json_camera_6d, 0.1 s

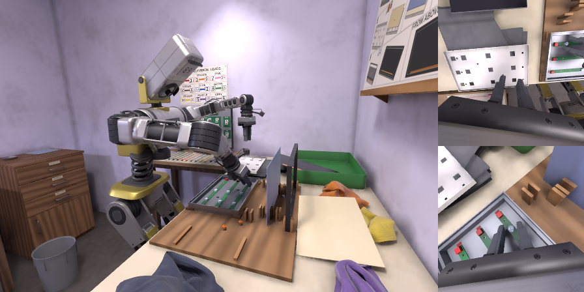R 127 169 979, 52 68 52, 61 14 -78, 25. L 157 -41 1178, 5 99 16, -64 15 -75, 24. Base. Camera 401, -4 -98 -20
{"right": {"position": [0.127, 0.169, 0.979], "rotation": [0.600, -0.723, 0.344, 0.611, 0.135, -0.780], "gripper": 0.025}, "left": {"position": [0.157, -0.041, 1.178], "rotation": [0.768, 0.065, -0.637, -0.639, 0.148, -0.755], "gripper": 0.024}, "base": [0.000, 0.000, 0.000]}

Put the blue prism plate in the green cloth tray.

{"right": {"position": [0.126, 0.167, 0.978], "rotation": [0.601, -0.722, 0.341, 0.607, 0.136, -0.783], "gripper": 0.025}, "left": {"position": [0.170, -0.034, 1.158], "rotation": [0.696, -0.004, -0.718, -0.715, 0.088, -0.694], "gripper": 0.024}, "base": [0.000, 0.000, 0.000]}
